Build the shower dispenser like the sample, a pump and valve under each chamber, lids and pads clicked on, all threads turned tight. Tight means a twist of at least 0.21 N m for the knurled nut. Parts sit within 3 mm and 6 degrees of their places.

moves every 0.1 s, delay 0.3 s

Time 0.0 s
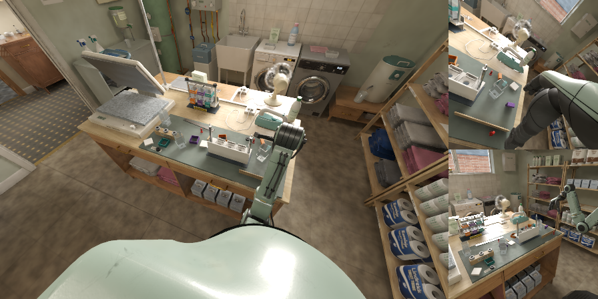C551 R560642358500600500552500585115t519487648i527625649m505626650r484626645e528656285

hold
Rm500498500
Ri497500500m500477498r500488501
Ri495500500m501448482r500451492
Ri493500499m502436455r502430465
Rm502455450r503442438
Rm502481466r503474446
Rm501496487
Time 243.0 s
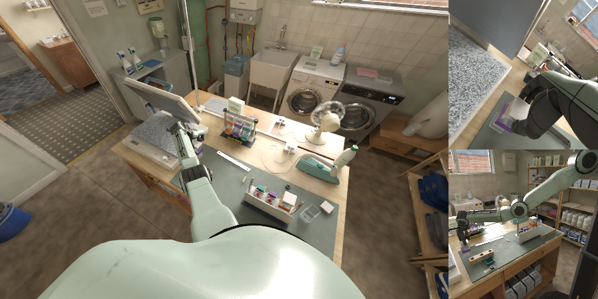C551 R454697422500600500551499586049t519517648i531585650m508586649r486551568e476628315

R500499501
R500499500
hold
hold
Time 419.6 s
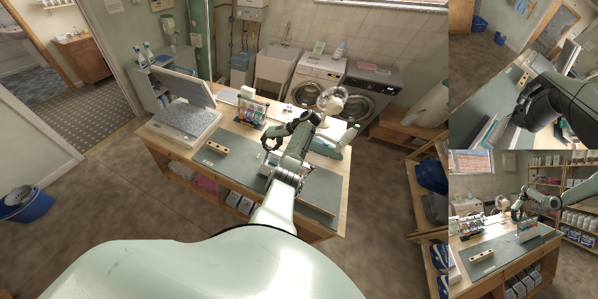C551 R565673393500600499415500552023t519533649i531574650m508576650r487548579e550628310

R500500501500539499500t501517495r500500497
R500500501500539500500r500500497
R501501500500539500500r500501497
R501500500500538500500
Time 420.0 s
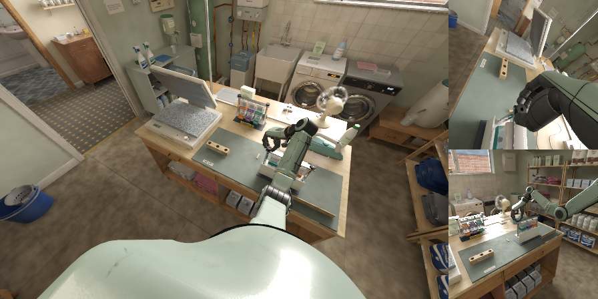C551 R565673393500600500448500586021t519535648i531574650m508576650r487549574e544640301

R501500500500537499500r500501497
R500500500500537499500
R500500500500537500500r500501498
R501500500500537500500
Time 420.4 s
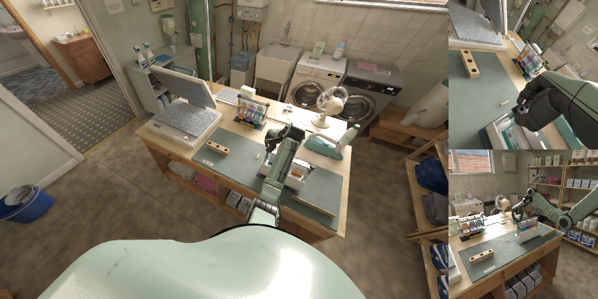C551 R565673394499600500512501599021t520535648i531574649m508575650r487550570e533651292

R501500499500538499500r500502498
R500500499500538499500
R501500499499538499500
R501500499499538500500
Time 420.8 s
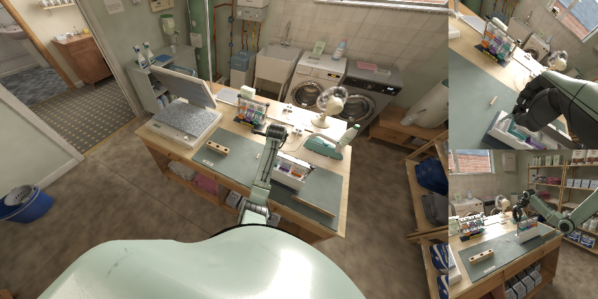C551 R565673394499600500564500577021t520535648i531574649m508575650r487551568e525652293

R500500499499539500500
R500500499499540500500
R500500499500540500500
R500500499500538500500
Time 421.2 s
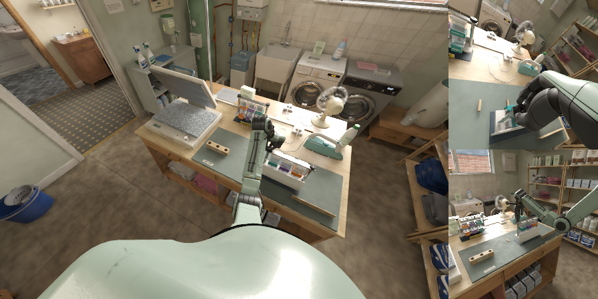C551 R565673394499600500596501529021t520535648i532574649m508575650r487552567e521647302

R500500499499536500500
R500500498499528500500
R500500498499513500500
R500499498500503500500
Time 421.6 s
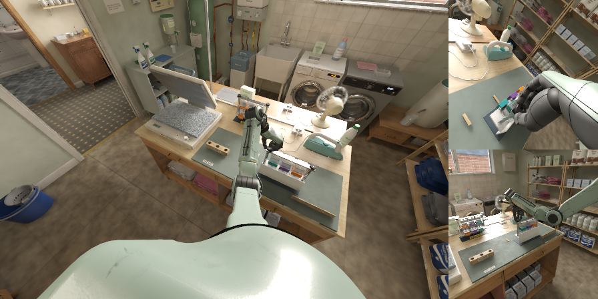C551 R565673394500600501596500471021t520535648i532574649m508575650r487552567e521634315

hold
hold
R500500499500498501500t500509498i499496499m500495498
R500500499500497501500t499500500i500499500m500501500
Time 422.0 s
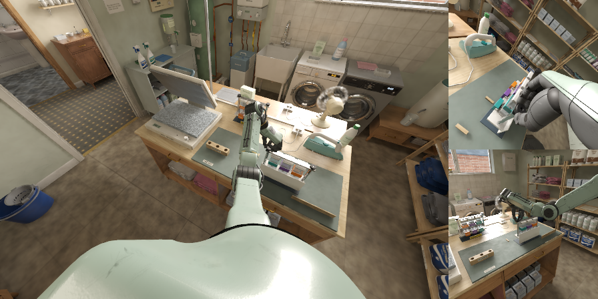C551 R565673393500600500591500459021t520535648i532574649m508575650r487552567e521631318

R500500499500496500500t500499500i500501500
R500500499500494500500m500501500
R499500499500482500500t499500500i500501500m500501500
R500500500500469500500t499500500i500501500m500501500
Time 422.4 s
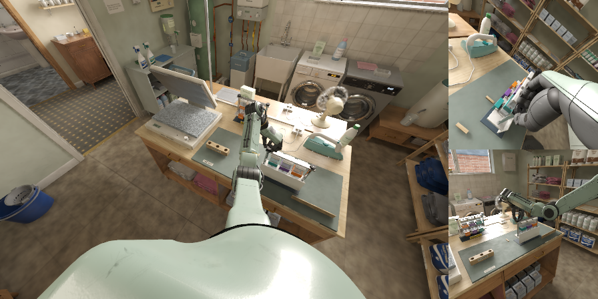C551 R565673393500600500592500462024t520533649i532575650m508576650r487552567e521632318

R500500500501463500500t499496500i500504500m500505500
R500500499501461501500m500504500
R500500500500459500500t500498500i500504500m500504500r500498504
R501500501501460500500i499503500r500497507
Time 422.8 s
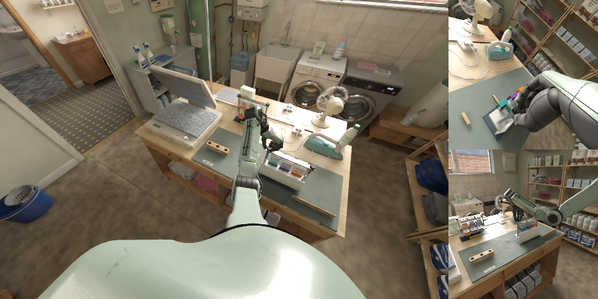C551 R565673393500600500600500493026t520532649i532577650m508577650r487552567e520638312

R500500500501461500500t500501500r500497508
R500500500501461500500r500499507
R500500500501461501500r500500505
R500500500501462501500r500500504
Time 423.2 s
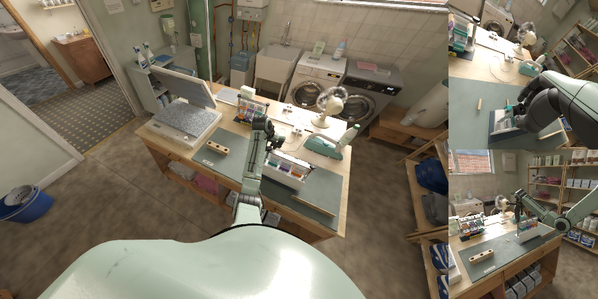C551 R565673393500600499582500557033t520530649i531582650m508582650r487549574e523650296

R501499501501463501500
R501500501500463501500
R500500500500463501500
R500499500501462501500
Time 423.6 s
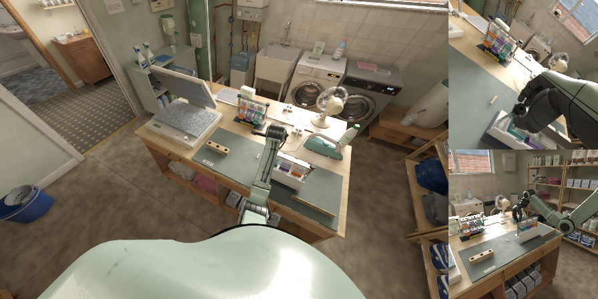C551 R565673394500600500537500593033t520530649i531582650m508582650r487549579e529652292

R500499500500462501500
R501499501500461501500
R500500501500461501500
R500500500500461501500
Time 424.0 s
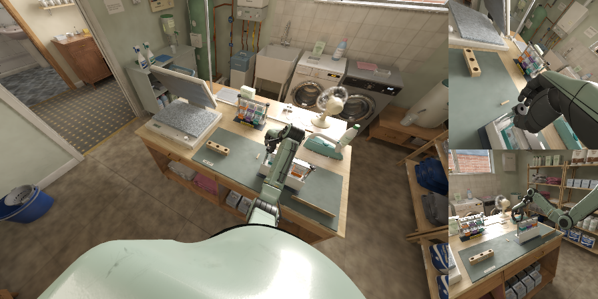C551 R565673393501600499480501598033t520530649i531582650m508582650r487549580e537648295

R500499500500462501500
R501498500500466501500
R500498500500471501500
R500499500499473500500
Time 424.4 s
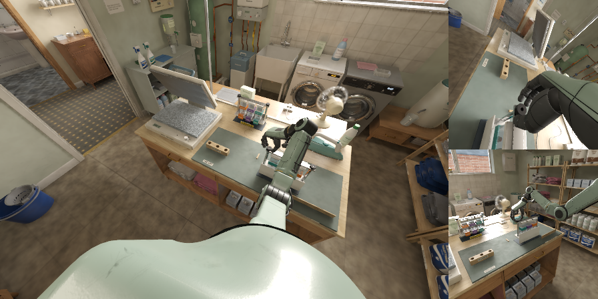C551 R565674393501600500429500570033t520530649i531582650m508582650r487549580e547636304

R500500500499474500500
R500500500500477500500
R500499500500481500500
R500499500500490500500
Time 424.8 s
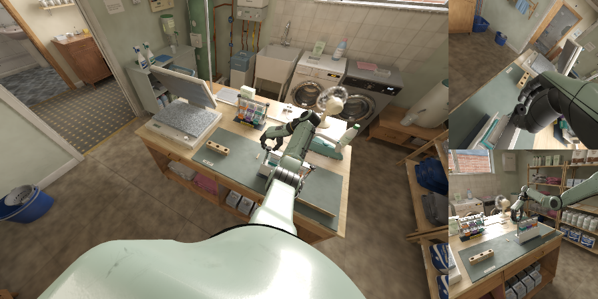C551 R565673394500600500408500538033t520530649i531582650m508582650r487549580e551625312

R499499500500497500500
hold
hold
R500500500500501500500t500502500i500499500m500498500
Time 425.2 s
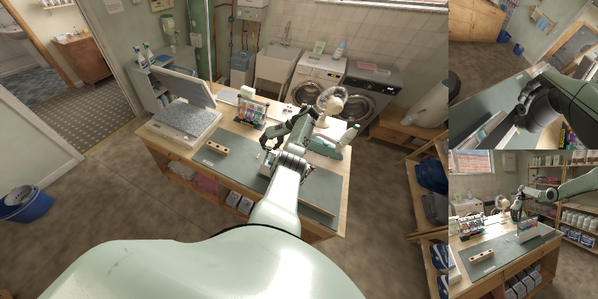C551 R565673393500600500401500517033t520530649i531582650m508582650r487549580e553613319

R500500500500503500500t500506500i500495500m500494500
R500500500500503500500
R500500500500504500500t500501500i500495500m500494500
R500500500500512500500t500499500i500495500m500494500
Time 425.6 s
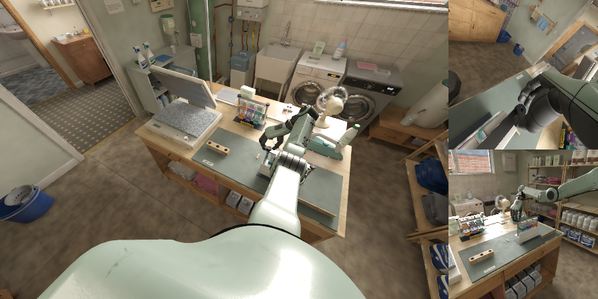C551 R565673393500600500402500518029t520532649i531580650m508580650r487549580e553614319

R500500500500520500500i500495500m500499499
R500500500500524500500t501505499i500499500m500498499
R501501500500526500500t501514497i499498499m500495498r500500498
R501501499500529500500t502520495i499495498m500492497r500500496
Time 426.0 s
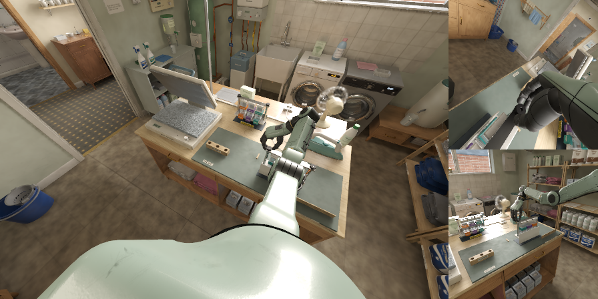C551 R565673394500600500406500535025t519531649i531574650m508575651r487549580e552622314

R500500500500532500500t502519494i498493497m500491496
R500500500500535500500t503519495i498491497m500490496r500500496
R499500500501538500500r500500497
R499500500501539500500r500500497
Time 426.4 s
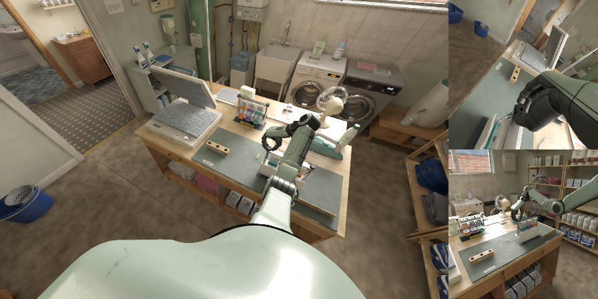C551 R565673394500600499430501572021t519535648i531575650m508575650r487549576e546636304

R500500500500539500500i499492498r500501497
R500500500500538499500
R500500500500537499500t503518495r500501497
R499500500500537500500
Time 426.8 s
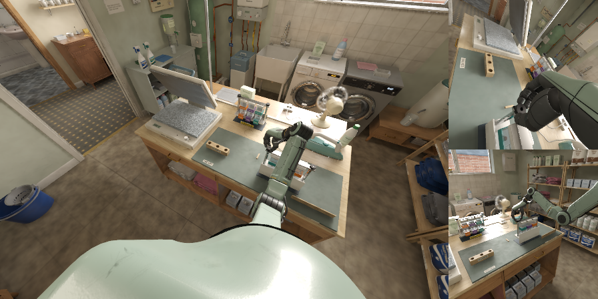C551 R565673394499600500482500598021t519535649i531575650m508575650r487549572e537648295

R499500500500538500500r500501497
R500500500499537499500
R500500500499537499500
R499500501499537500500m499490496r499501499
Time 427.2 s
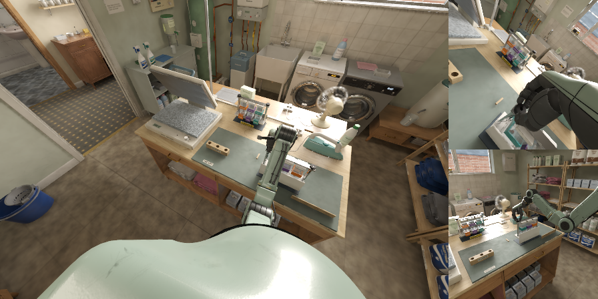C551 R565673393499600501538500592021t519535649i531575650m508575650r487550569e529652291

R499500500499538500500
R500500500499539499500
R500500500499539499500
R500500500500540500500
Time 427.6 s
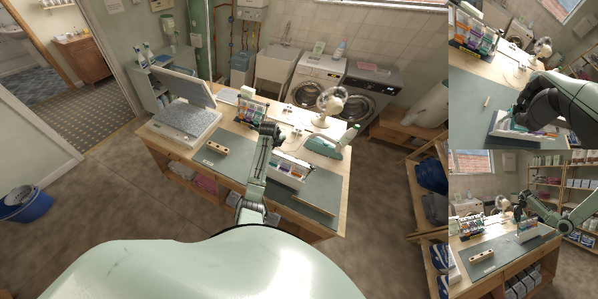C551 R565673393499600500582501557021t519535649i531575650m508575650r486551567e523651296

R500500500500540500500
R500500500499538500500
R500500500499537500500
R500499500499529500500
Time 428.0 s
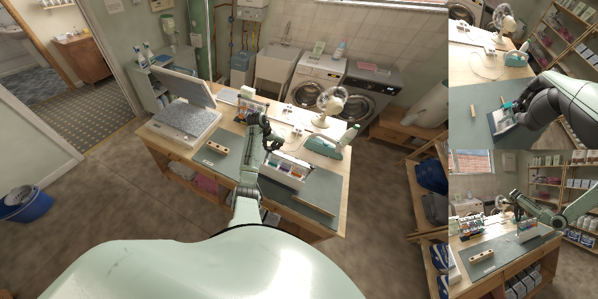C551 R565674393500600501600500500021t520535649i531575650m508574650r486552567e520642308

R500499500500514500500
hold
R500499499500500500500
hold
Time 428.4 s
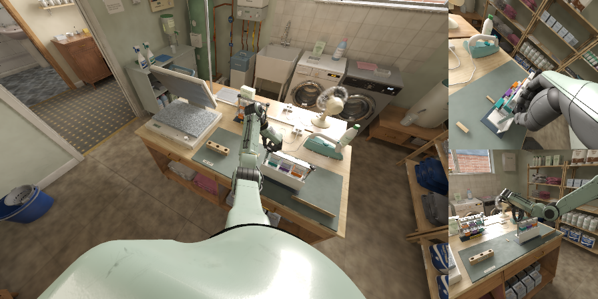C551 R565674393500600500592500460021t519535649i531575650m508574650r486552567e521631318

Rt501510497i499495498m500495498
R500500500500498500500t500501500i500499500m500499500
R500500500500497500500t500499500i500501500m500501500
R500499500500497501500
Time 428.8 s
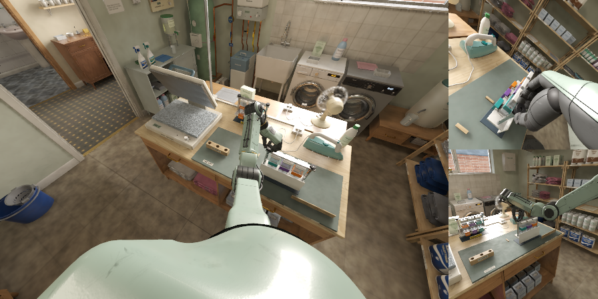C551 R565674393500600500592500460021t520535649i531575650m508574650r486552567e521631318

R500500500500491501500t500500499i500501500m500501500
R500500500500477500500t500499500i500501500m500501500
R500500500500466500500t499496500i500504500m500505500
R500500499500462500500t499495500i500505500m500507499r500498505
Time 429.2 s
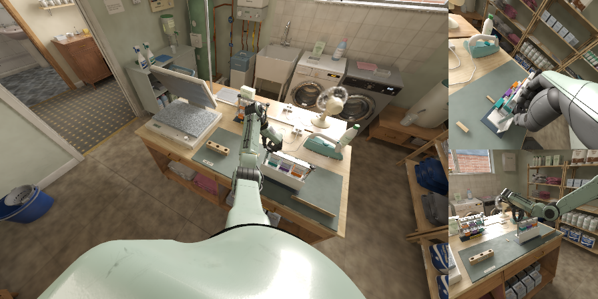C551 R565673393499600500594501467025t520533649i531577650m508576650r486552567e521633316

R500500499501461500500t500497500r500499506
R500500500501460500500t500501500m500502500r501499506
R501501500501460500500r501499507
R500501500500461500500t500501500
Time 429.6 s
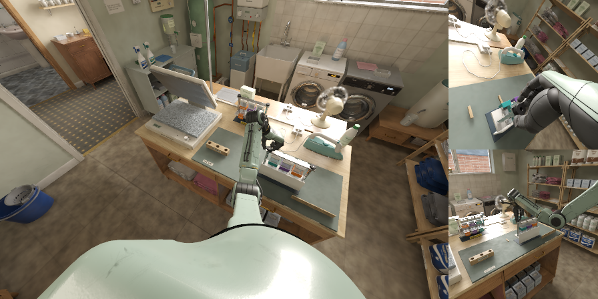C551 R565673394499600499599501514034t519529649i531581650m508582650r486550570e520643307

R500500500500462500500r500499504
R500500500501462501500r500499502
R500501500501463501500
R501500500500463501500r500500501
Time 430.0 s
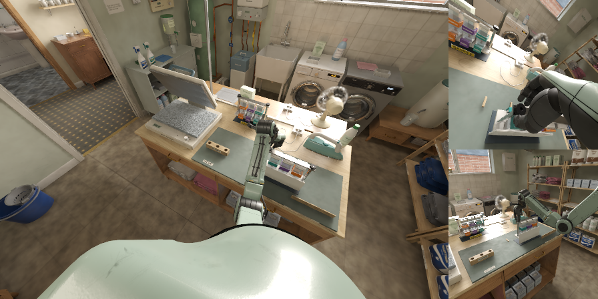C551 R565673394501600499568500573033t519530649i531582650m508583650r487549578e524652294

R501500500500463501500
R500500501500463501500
R500500500500462501500
R500500500500461501500
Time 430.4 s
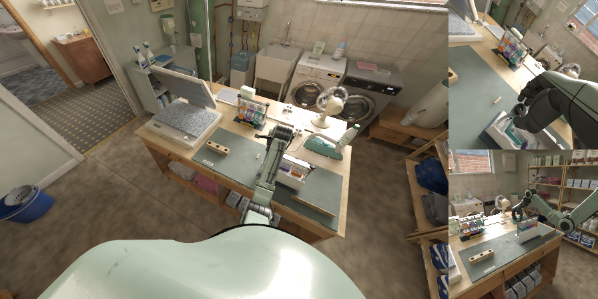C551 R565673393501600500517500598034t519530649i531582650m508583650r487548580e532651292

R500500500500461501500
R500500500499461502500
R500500500499462501500
R501499500500464501500
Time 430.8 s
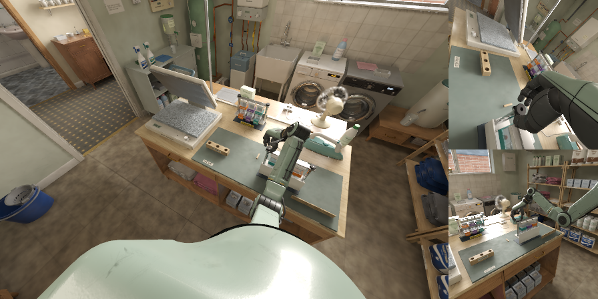C551 R565673394501600500467500594034t519530649i531582650m508583650r487548580e538647296

R500499500500468501500
R500499500499471501500
R499500499499473500500
R500499500500475500500
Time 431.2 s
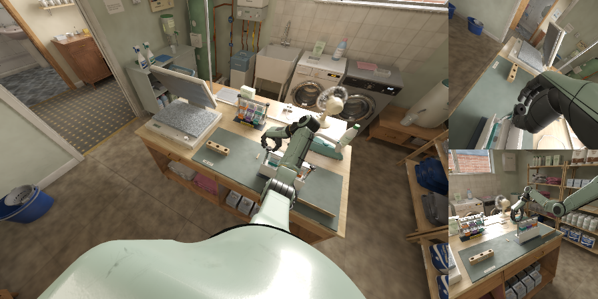C551 R565674394500600500418500557034t519530649i531582650m508583650r487548580e549631308

R500499500500479500500
R500499500500485500500
R500500500500493500500
R500499500
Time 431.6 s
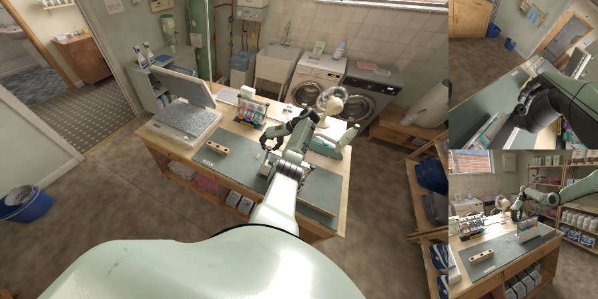C551 R565674394500600500403500523034t519530649i531582650m508583650r487548580e553616317

hold
hold
R500500500500501500500t500503500i499496500m500496500
R500500500500502500500t500505500i499494500m500495500
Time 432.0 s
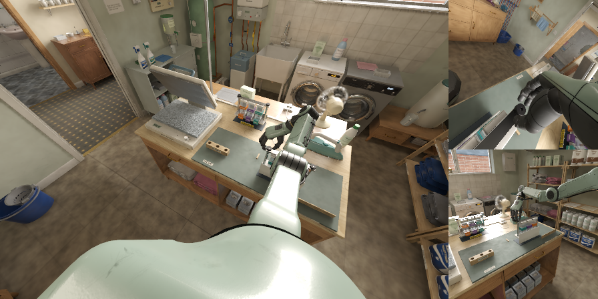C551 R565673394500600500401500517034t519530649i531582650m508583650r487548580e553612319

R500500499500503500500t500505500i500494500m500495500
R499500499500505500500t500500499i500494500m500495500
R499500500500512500500t500499500i500494500m500495500
R500500500500520500500i500499500m500494500
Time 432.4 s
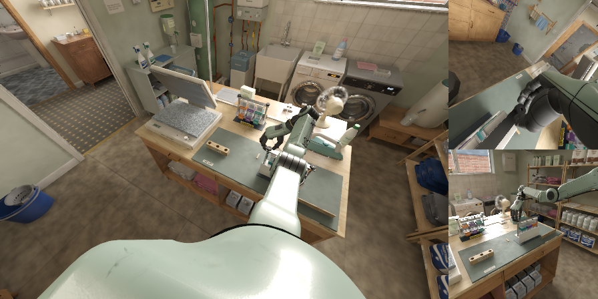C551 R565673393500600500402500519026t519533649i531577650m508578650r487548580e553614318

R501500500500524500500t501505499i500497499m500499499
R501501500500525500500t502512498i499495498m500496498r500500497
R501501499500529500500t502518495i498491497m500494496r500500496
R501500500500534500500t502518495i498491497m500492496
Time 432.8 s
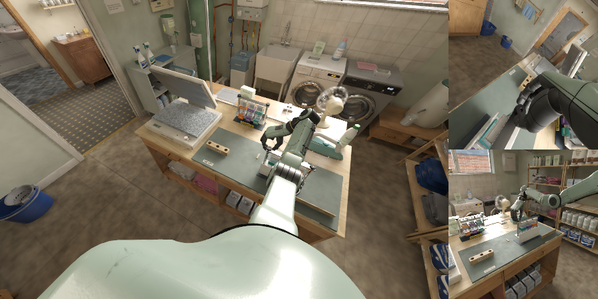C551 R565673394500600500410500544024t519532649i531574651m508575651r487548580e551625312

R500500500500536500500i498489497m500490496r500500496
R500500500500538500500
R500500500500540500500r500500497
R500500500500539499500r500501497
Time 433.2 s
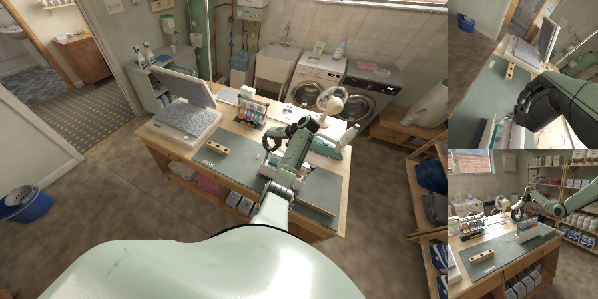C551 R565673393500600499436500577021t519535648i531574650m508575650r487548576e546636304

R500500499500538499500
R500500499500537500500t503517496r500501497
R500500499500537500500
R500500499500537499500r500501497
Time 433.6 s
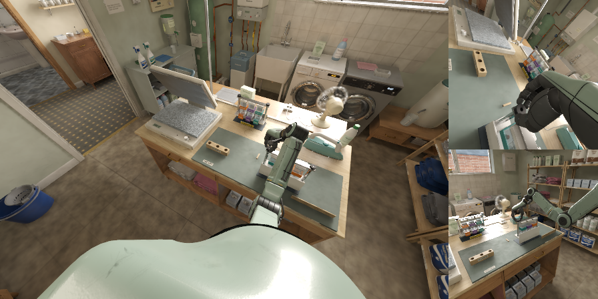C551 R565673394499600500498500600021t518535648i531573650m509575650r487549571e535649293

R500500499500537499500
R500500499499537499500
R500501499499538500500t503517495r500501499
R500500499499538500500
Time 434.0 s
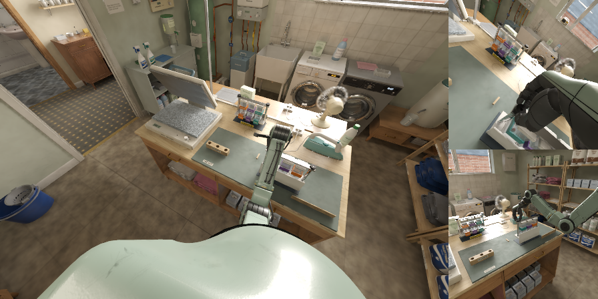C551 R565673393499600501552500585021t519535648i531573651m509575650r487550568e527652292

R500500499499539500500
R499500499499539500500
R499500499499540500500
R499500500499540500500
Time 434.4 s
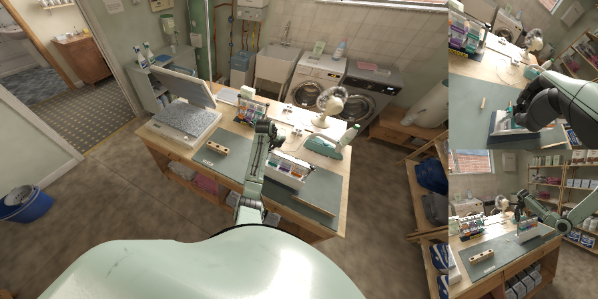C551 R565674393499600501591500542021t520534648i531573651m509574650r487551567e522649299

R499500500499538500500
R499500499499536500500
R499500499499527500500
R500500499499513500500
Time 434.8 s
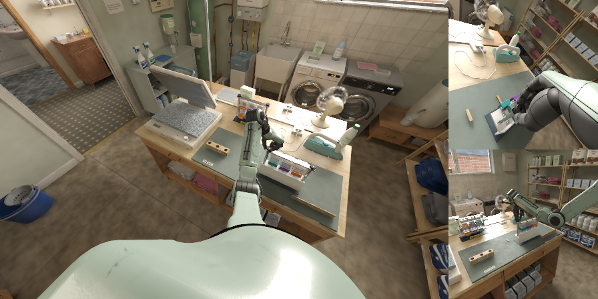C551 R565674393499600501600501491021t520534648i531573651m509574650r487551567e520641308

Rt501515496i498491497m499493497
Rt501513497m499494498
Rt501515496m499493497
R499500499500499500500t501508499i499495499m500496499
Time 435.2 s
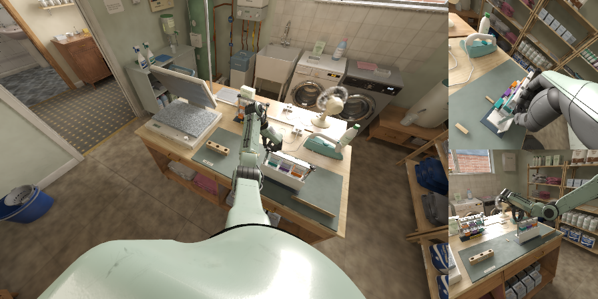C551 R565674393500600500591500459021t520534648i531573651m509574650r487551567e521631318

R499500499500498500500t500501500i501500500m501500500
R499500499500497500500t500499500i500501500m501501500
R499500500500497500500
R500500500500489500500t500499500i499500500m500501500
R500500500500475501500i500501500
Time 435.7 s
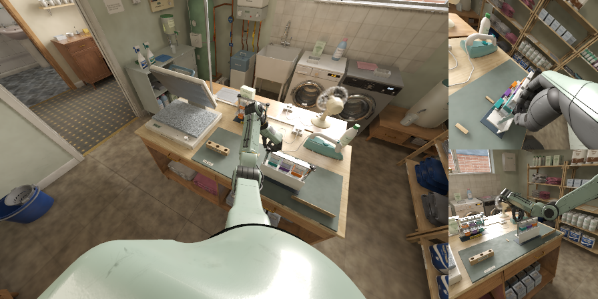C551 R565674393500600500592500460022t520534649i531574651m508575650r487551567e521631318

R500500500500465501500t500495499i500504499m500505499r500500501
R500499500501462500500t499495500i499508499m499507499r500498506
R500500500501461500500t499497500i499507499r500497508
R500500500501460500500t500500501i500503500m500502500r500497508
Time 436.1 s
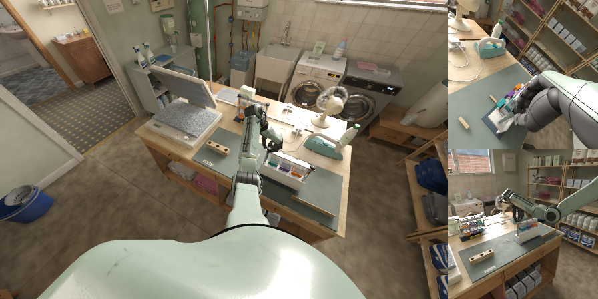C551 R565674393500600500598500479026t520532649i531577651m509577650r487551567e520637313

R501500500501460500500t500502500i500499500r500499506
R501500500500461500500t500502500r500500504
R500500500500462500500i500499500
R500500500501462501500
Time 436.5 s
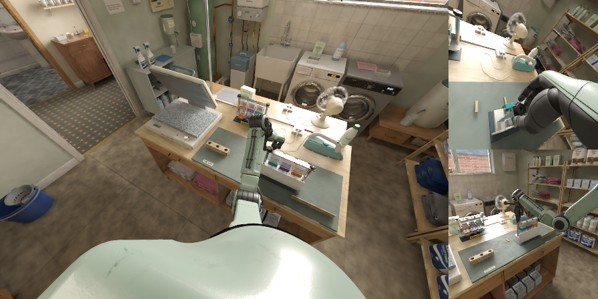C551 R565673393500600500589500545036t519528649i531584650m508583649r487548576e522650297

R500501500501462501500r500500501
R501500500500463501500
R501500500500463501500
R501500500501463501500
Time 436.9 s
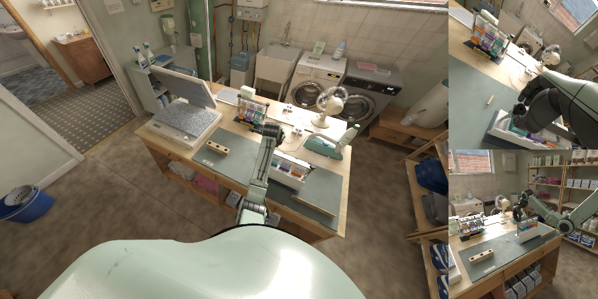C551 R565673394500600499555500583034t520530649i531582650m509583649r487548579e526652293

R500500500500462501500
R500500500499462501500
R501500501500462501500
R501500500500461501500
